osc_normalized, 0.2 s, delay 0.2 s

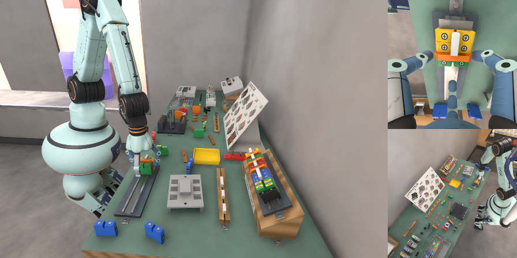R 232 -260 882, 0 2 -100, 82 -58 -1, 75, tips 0 -46 146, 40 23 146, -39 23 146. Base. Camera 369 -856 1328, 8 90 -44, 100 -8 1

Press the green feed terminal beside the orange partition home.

[0.091, -0.037, 0.050, -0.042, -0.046, -0.043, -0.05, 0.000, 0.000, 0.000, 0.000, 0.000, 0.000, 0.000, 0.000, 0.000, 0.000, 0.000, 0.000]
